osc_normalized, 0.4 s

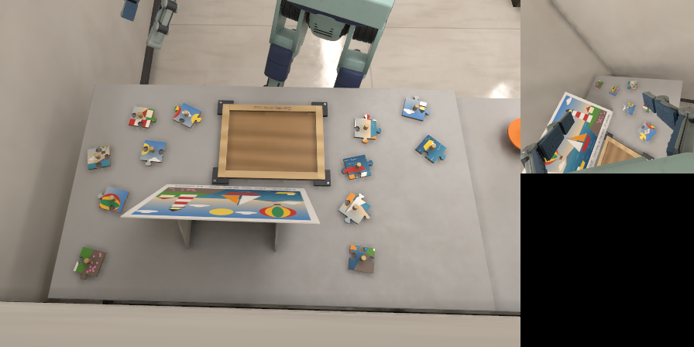R 484 -268 350, 75 -19 -64, -50 -79 -35, 138. Base. Camera 847 142 895, -32 -15 -94, -39 92 -1

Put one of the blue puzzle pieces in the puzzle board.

[0.138, -0.005, 0.126, -0.155, 0.022, 0.100, -1.00, 0.000, 0.000, 0.000]
